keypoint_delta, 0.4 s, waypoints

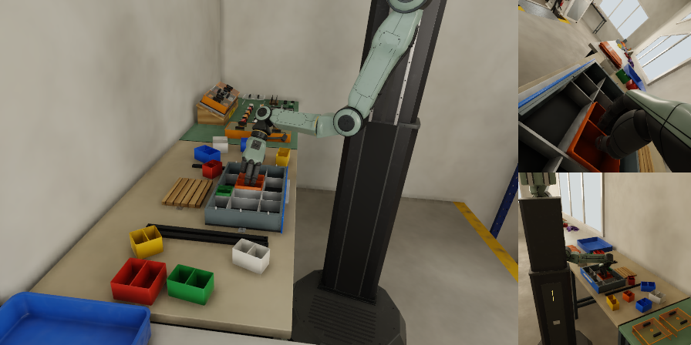R -9 591 1154, -22 98 -3, -16 -6 -99, 7, tips 20 43 149, 31 69 150, 9 70 150, -13 52 68. Base. Camera 653, 2 43 90, 100 -4 0

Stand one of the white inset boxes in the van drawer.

R500488500501499504500499495t500497500i500503500m499501500r500497511 B500500500
